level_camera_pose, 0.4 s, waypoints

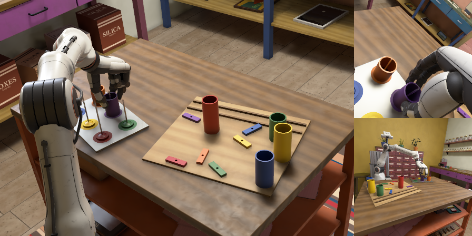R -296 831 1330, -1 100 3, 49 -2 87, 37, tips 21 37 176, 34 95 178, 8 96 177, -15 61 80, -31 60 72. Base. Camera 902, -6 57 82, 100 10 0
R426708582499600503549498587037t500500500i500500500m500500500r500500500l500500500 B500500500

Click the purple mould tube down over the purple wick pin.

R426713582499600502550499587022t503534489i498482495m499484494l501500500
